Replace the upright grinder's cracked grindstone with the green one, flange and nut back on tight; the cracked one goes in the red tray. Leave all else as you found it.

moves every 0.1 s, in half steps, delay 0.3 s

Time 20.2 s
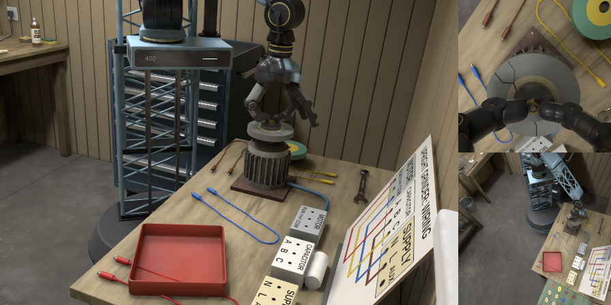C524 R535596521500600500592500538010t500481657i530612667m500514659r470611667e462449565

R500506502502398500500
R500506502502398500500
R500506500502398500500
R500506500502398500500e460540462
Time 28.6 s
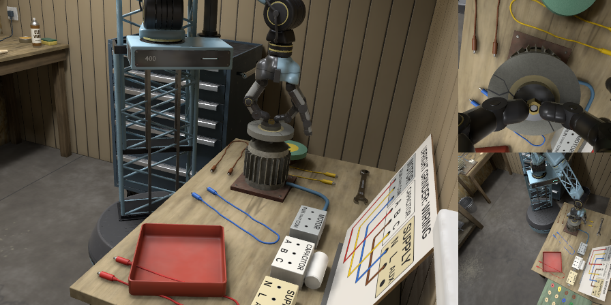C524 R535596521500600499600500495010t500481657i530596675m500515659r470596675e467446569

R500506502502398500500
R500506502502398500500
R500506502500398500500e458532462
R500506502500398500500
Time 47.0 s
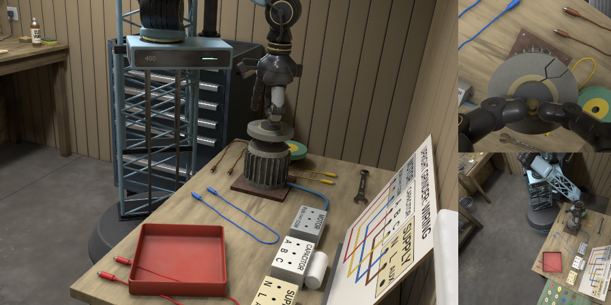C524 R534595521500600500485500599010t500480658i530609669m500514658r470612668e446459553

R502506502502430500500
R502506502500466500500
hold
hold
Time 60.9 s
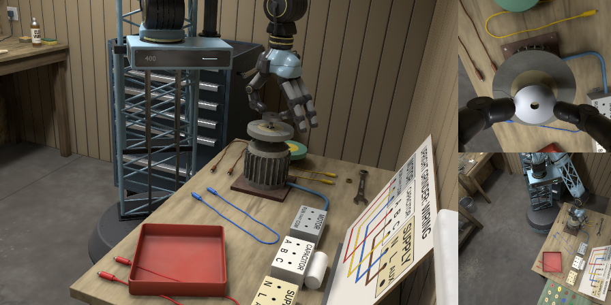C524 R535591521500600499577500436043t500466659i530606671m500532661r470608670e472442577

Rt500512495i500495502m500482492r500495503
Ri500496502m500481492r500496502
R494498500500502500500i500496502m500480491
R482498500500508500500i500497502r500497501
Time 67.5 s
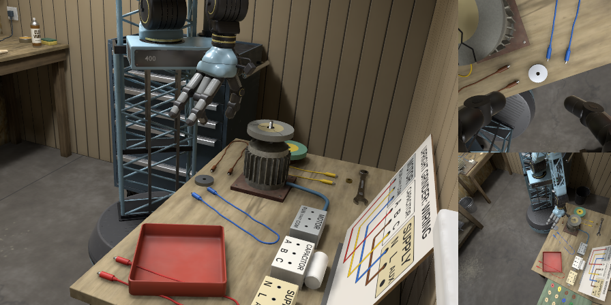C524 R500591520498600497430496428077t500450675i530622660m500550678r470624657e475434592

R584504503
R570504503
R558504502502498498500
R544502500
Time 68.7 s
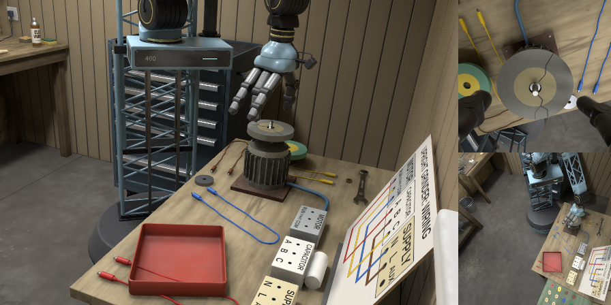C524 R535587521500600500431500427109t500433676i530624657m500565678r470624657e489439592

Rt500488502i500485512m500512501r500485511
Rt500480501i500473518m500519501r500475517
Rt500481500i500475516m500519499r500475516
Rt500488499i500479511m500513499r500479511
Rt500492499m500506499
hold
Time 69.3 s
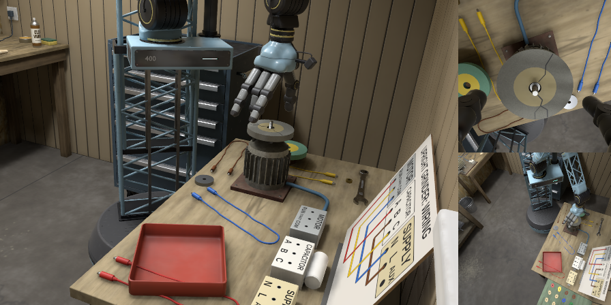C524 R535587521500600500431500427132t500422678i530611668m500577679r470611667e489439592

Rt500497499
R500504500t500501499i500497500m500498500r500498500
R500520500t500505499i500495500m500495500r500495500
R498540500
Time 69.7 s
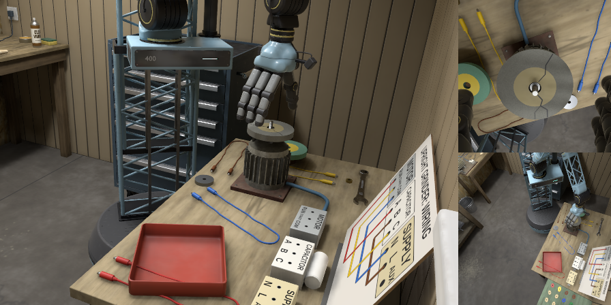C524 R535587521500600500431500427152t500408677i530591678m500590678r470591678e489439592

R498548500t500504500i500496500m500496500r500496500
R500544500t500504500i500496500m500496500r500496500
R500532500i500496500m500496500r500496500
R500524500t500503500i500497500r500497500
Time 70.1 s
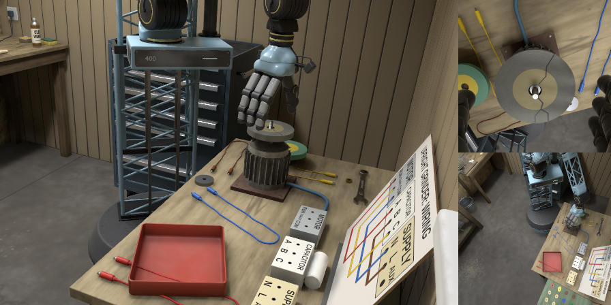C524 R535591521499600500431500427150t500412676i530586679m500586678r470586678e490440590

R498514500i500500499m500499500r500499500
Rt500509503i500496501m500496501r500496501
Rt500500499i500500499m500500499r500499499
Rt500503500i500498500m500498500r500498500
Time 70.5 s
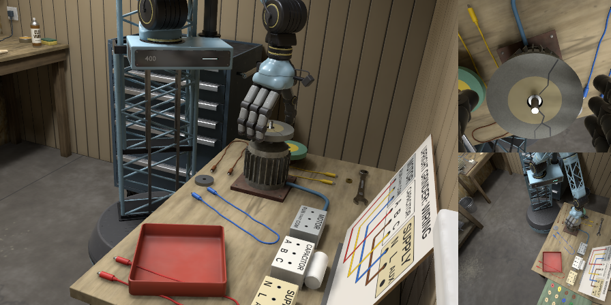C524 R535599521499600500431500427142t500416676i530581679m500581679r470581679e493443586

Rt500510502i500494501m500495501r500495501
Rt500500499i500498500m500499500r500499500
Rt500502498i500496499m500496499r500496499
Rt500502498i500495499m500494499r500494499
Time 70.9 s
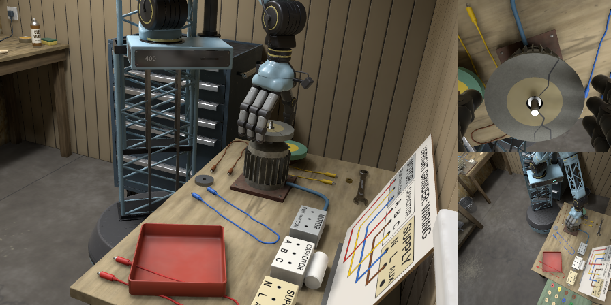C524 R534599521500600500431500427137t500419677i530580678m500579678r470579678e493444586

Rt500507499i500492500m500491500r500491500
Rt500509500i500490500m500490500r500490500
Rt500506500i500489500m500501500r500489500
Rt500496500i500489500m500501500r500489500
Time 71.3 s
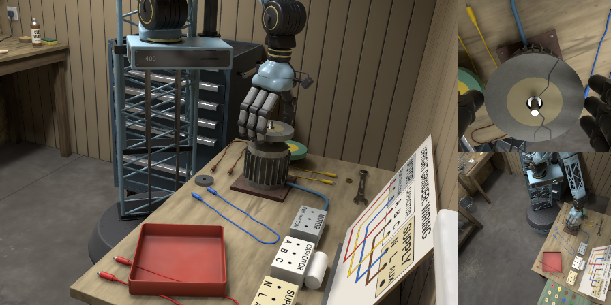C524 R534599521500600500431500427127t500423676i530574678m500574678r470574678e493444586

Rt500501501i500499500m500496501r500499500
Rt500513502i500496501m500490501r500496501
Rt500526502i500492501m500486501r500492501
Rt500528501i500489501m500486501r500489501
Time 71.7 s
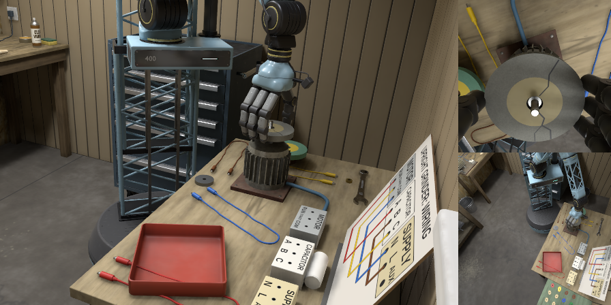C524 R534599521500600500431500427123t500426676i530564678m500572678r470564678e493444586

Rt500527500i500486500m500482501r500486500
Rt500528500m500481501r500485500
hold
Ri500486500r500486500
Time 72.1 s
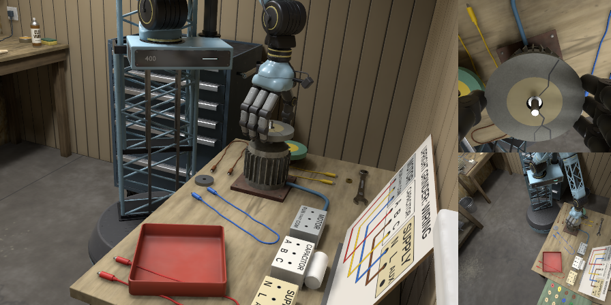C524 R534599521500600500431500427118t500428676i530563678m500570678r470563678e493444586

hold
hold
hold
hold
R500498500
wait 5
R500490500
R500482500e488490506
R500468500
R500460500
R500456500
R500456500
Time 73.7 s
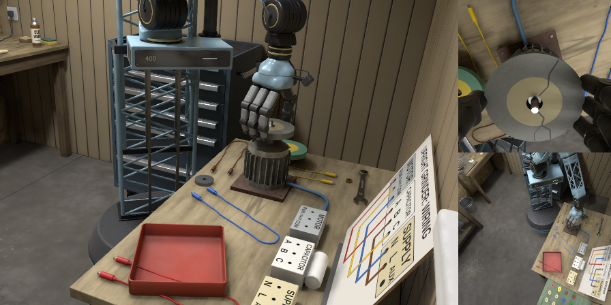C524 R534597521500600500431500427118t500428676i530563678m500570678r470563678e492443586

R500460500
R500468500
R500482500
hold
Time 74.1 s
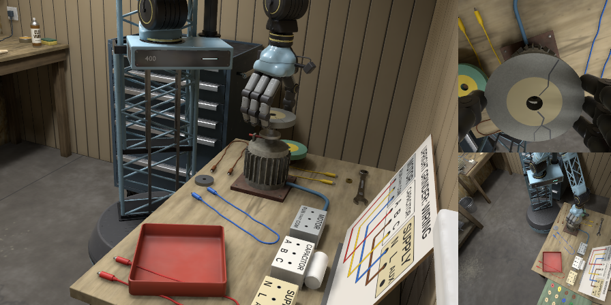C524 R534589521500600500431500427118t500428676i530563678m500570678r470563678e489440590

R500498500
hold
hold
R486496476
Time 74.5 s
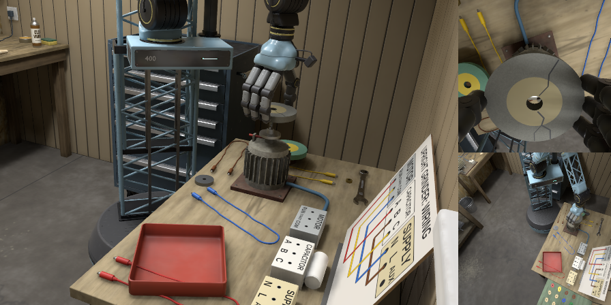C524 R535586521500600500431500427118t500428676i530563678m500570678r470563678e488438592

R472496450
R457496422
R451496410
R447496404
R447496402
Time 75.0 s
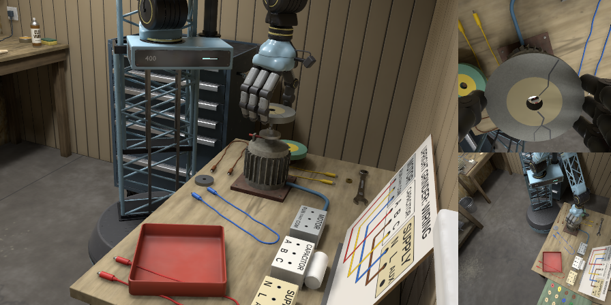C524 R532586516499600500431500427118t500428676i530563678m500570678r470563678e487439589

R447496402
R449494402
R449496402498498500500
R449496402
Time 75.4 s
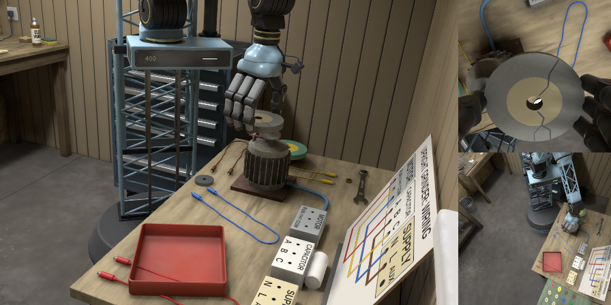C524 R522586498500600501431500427118t500428676i530563678m500570678r470563678e484444579

R447502404
R449510404
R451524406
R453538410
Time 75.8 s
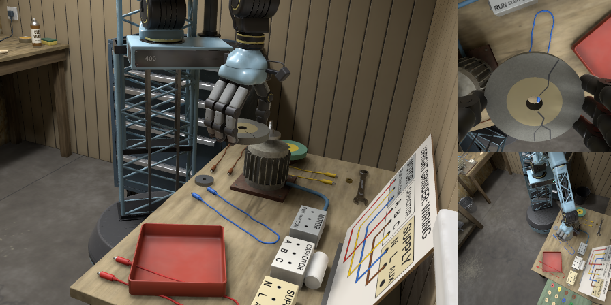C524 R511585478500600500432500427118t500428676i530563678m500570678r470563678e481451568

R455550416
R457556418
R459558420
R459558424498498500500
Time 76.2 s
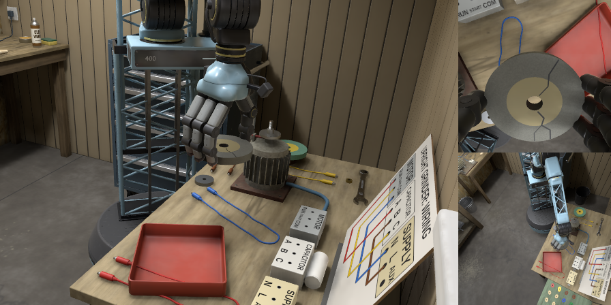C524 R501590459500600501432500427118t500428676i530563678m500570678r470563678e477462555

R463554430
R467548436
R472540444
R474534454
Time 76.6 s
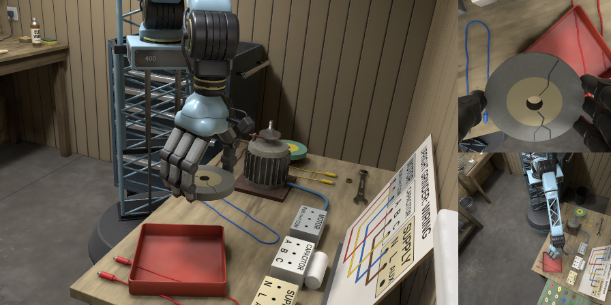C524 R492602442500600501432500426118t500428676i530563678m500570678r470563678e474478542

R480526464
R484518474
R492508484
hold
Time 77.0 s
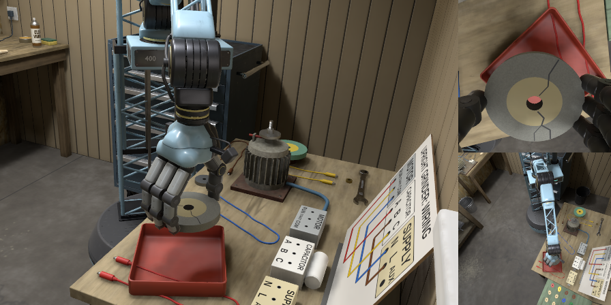C524 R486611431500600500433500426118t500428676i530563678m500570678r470563678e471492534

hold
hold
hold
R504518506
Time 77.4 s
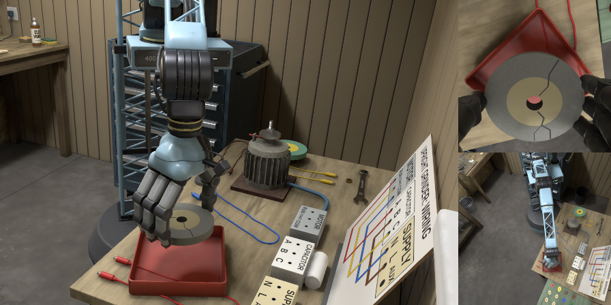C524 R483614427500600500433500426118t500428676i530563678m500570678r470563678e470497531

R508540514500502500500
R508560518500504500500
R506562514
R502560510500502500500
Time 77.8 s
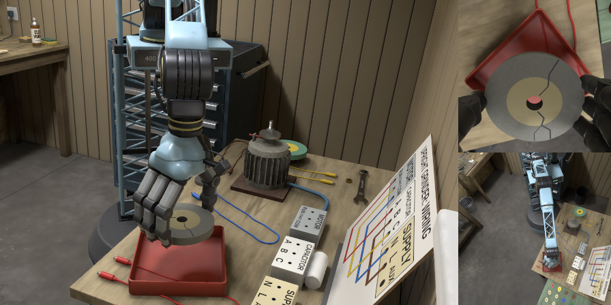C524 R484615427500600500433499426118t500428676i530563678m500570678r470563678e470497531

R502554506
R500544504
R500534502
R500522500
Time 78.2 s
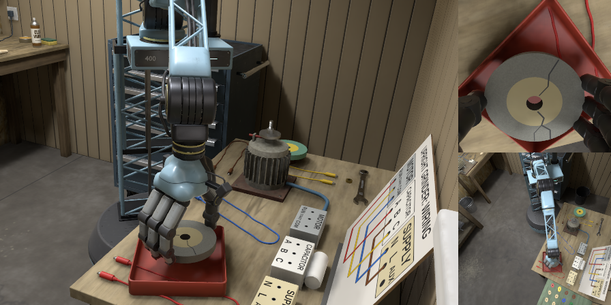C524 R485628430500600500431500427118t500428676i530563678m500570678r470563678e472502530

R500518500t500521501i500490500m500486501r500490500
R500508500t500507500i500497500m500495500r500497500
Rt500499500i500501500m500501500r500501500
hold
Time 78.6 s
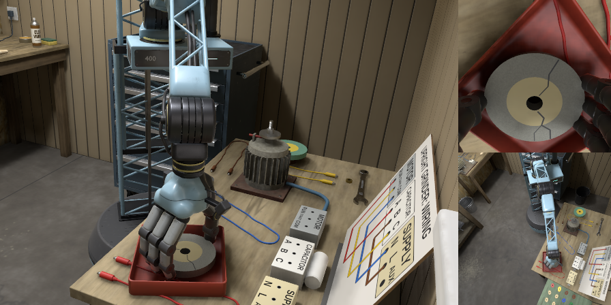C524 R485636430500600500431500428118t500428676i530563678m500570678r470563678e472506528

Ri500501500m500501500r500501500
Rt500500501i500501500m500501500r500501500
Rt500498500i500503500m500503500r500503500
Rt500495500i500510500m500507500r500510500
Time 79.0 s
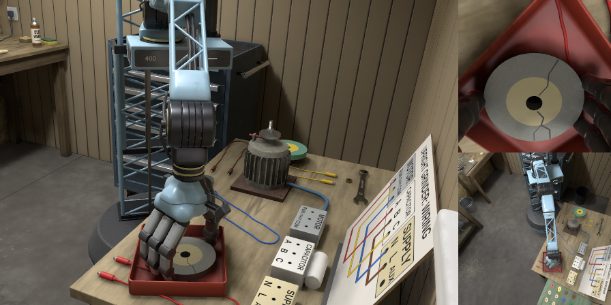C524 R485638430500600500431500428122t500426676i530564678m500571678r470564678e472507528

Rt500493499i500512500m500509500r500512500
Rt500496500i500509500m500506500
Rm500501500
Rm500498500
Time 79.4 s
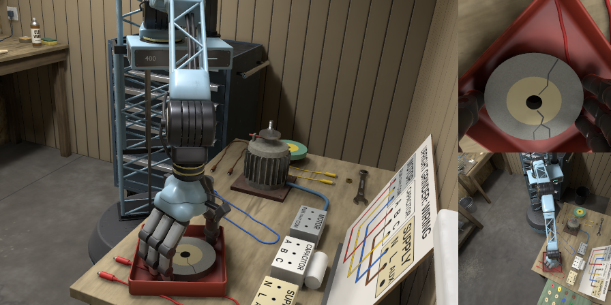C524 R485637430500600500431500428130t500423676i530571678m500576678r470570678e472507528

Rt500501500m500497500
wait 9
R500470500
R500438502
R506412512498502498500e490428524
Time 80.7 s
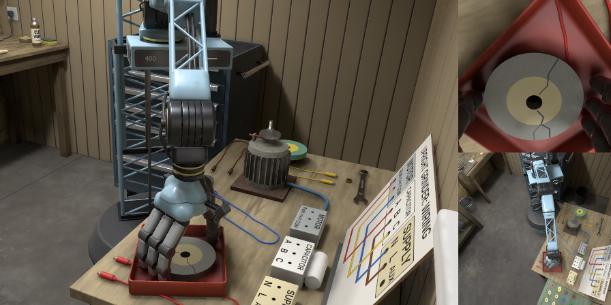C524 R485637430500600500431500428133t500421676i530577678m500577678r470577678e472507528

R512412528496506496500t500498500i500503500m500502500r500502500
R522422546490512492500t500494500i500506500m500505500r500506500
R529434562486516490500t500493500i500507500m500507500r500507500
R535440574484518490500t500494500
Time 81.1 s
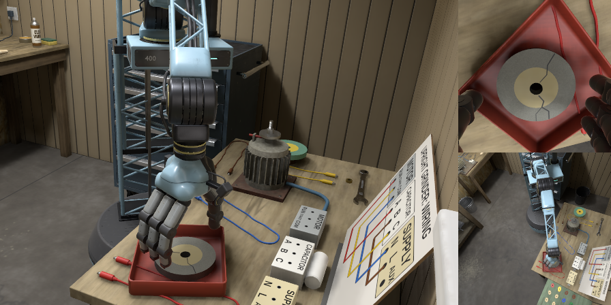C524 R486625432501600499430499428133t500421676i530577678m500577678r470577678e471499531

R539438578482520488500t500497500
R541436584482522486500
R541434588482522486500
R543434590482522486500
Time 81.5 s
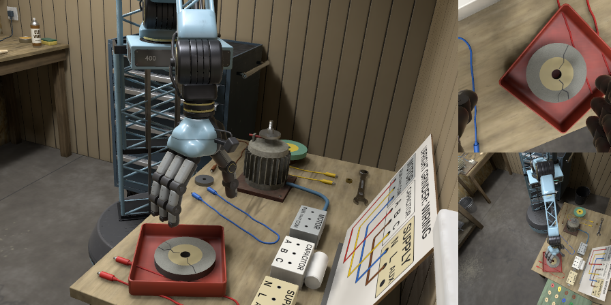C524 R492612444506599488423497437147t500414676i530584678m500584678r470584678e472477542

R543436590480522486500
R545442592482522486500
R547448594482520488500
R549456598486514490500
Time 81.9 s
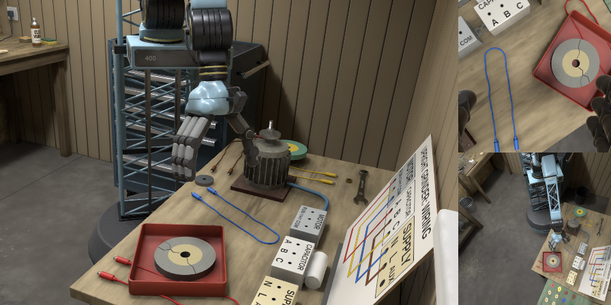C524 R502598461513595472413497450148t500413676i530584678m500585678r470584678e473455560

R551462600492500494500
R549470600496486498500
R551480600500476500500
R553488602504472502500
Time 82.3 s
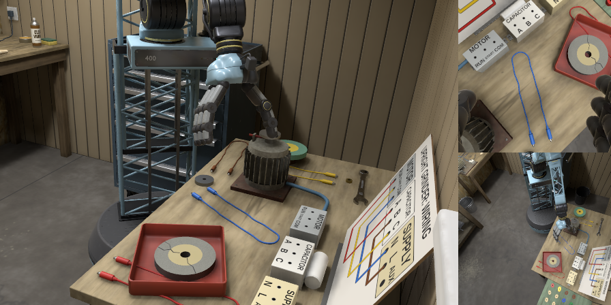C524 R511588480516590459408499461148t500413676i530584678m500585678r470584678e476441580

R553492602504472502500
R553494602504472502500
R553496602504474502500
R553496602504474502500
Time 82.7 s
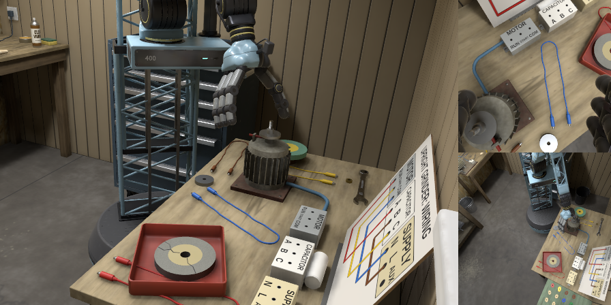C524 R522584501522590462415499447148t500413676i530584678m500585678r470584678e475433593

R553496602504474502500
R555494602504474502500
R553496604504474502500
R553498604504472502500
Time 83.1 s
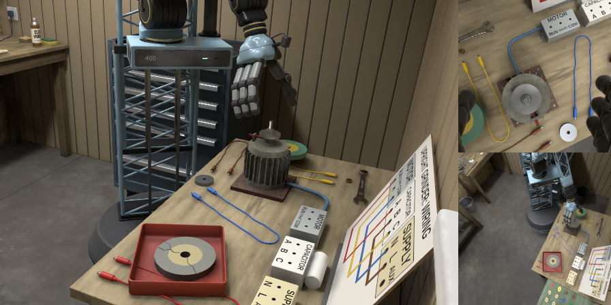C524 R533583521527591468426498433148t500413676i530584678m500585678r470584678e474429601

R553500602504472500500
R551508596504470500500
R547524588504470502500
R539548576504476502500
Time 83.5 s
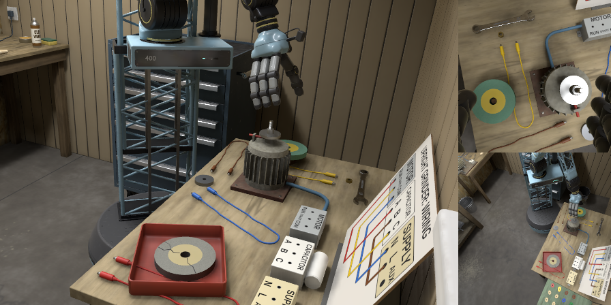C524 R544582543531592475440498420148t500413676i530584678m500585678r470584678e474427609

R533574562
R524592542502496500500
R512596524
R504590510
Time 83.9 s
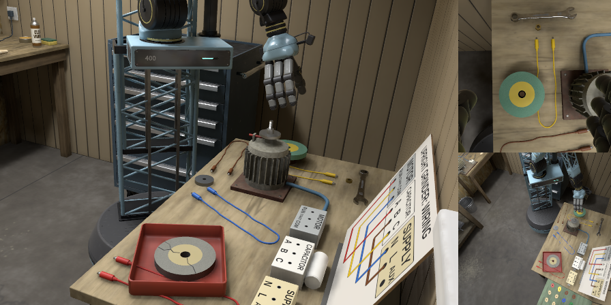C524 R553589560534592482455499411148t500413676i530584678m500585678r470584678e477427609

R498578502500500498500
R498564500
R498550500e528534464
R500532500e522524480
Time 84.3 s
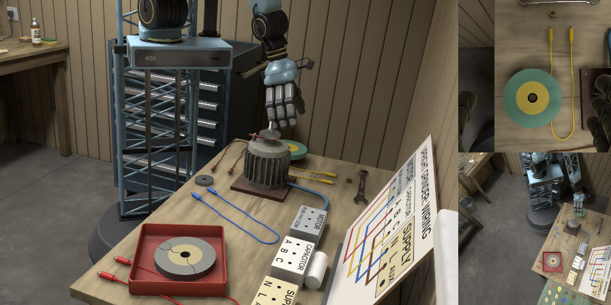C524 R556608564534593483456500410148t500413676i530584678m500585678r470584678e490436598

R500516500
hold
hold
hold
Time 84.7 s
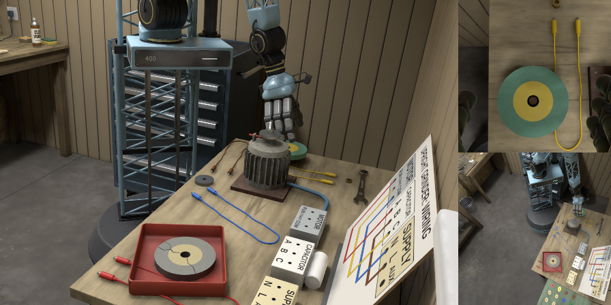C524 R556617564534592483456500410148t500413676i530584678m500585678r470584678e496443589

R498524504t500503500i500499500m500498500r500499500
R494550506m500499500
R494564506t500508502i500497501m500497501r500497501
R496558504t500501500i500499500m500499500r500499500
